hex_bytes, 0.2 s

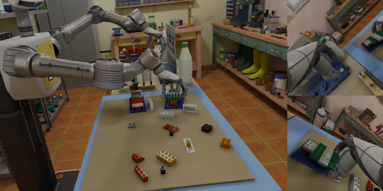R 112 466 1121, 0 100 0, 98 0 -18, 77, tips 11 4 134, 25 98 135, 7 98 135, -11 45 64. L 51 292 1446, 0 100 0, -99 0 17, 44, tips 14 -21 134, 26 -81 135, 7 -81 135, -11 -44 71. Base. Camera 520, -4 37 93, 100 9 0

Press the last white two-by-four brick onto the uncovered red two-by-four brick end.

7777E87428037FC81C3A37FA80E8038007EC8018007E78018017EC83580080080080080080093A800800800800800800800800800800800800800800800
